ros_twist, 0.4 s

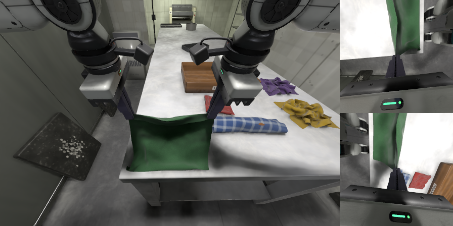R 401 -132 176, 17 0 -99, 99 1 17, 2. L 399 126 176, 17 0 -99, -99 -1 -17, 2. Base. Head 0 45. Camera 151 0 428, 71 0 -71, 0 -100 0

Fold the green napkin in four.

right_twist: {linear: {x: 0.066, y: 0.000, z: -0.051}, angular: {x: 0.00, y: 0.00, z: 0.00}}
right_gripper: {position: 0.000}
left_twist: {linear: {x: 0.066, y: 0.000, z: -0.051}, angular: {x: 0.00, y: 0.00, z: 0.00}}
left_gripper: {position: 0.000}
cmd_vel: {linear: {x: 0.000, y: 0.000}, angular: {z: 0.000}}
head: {pan: 0.00, tilt: 0.00}
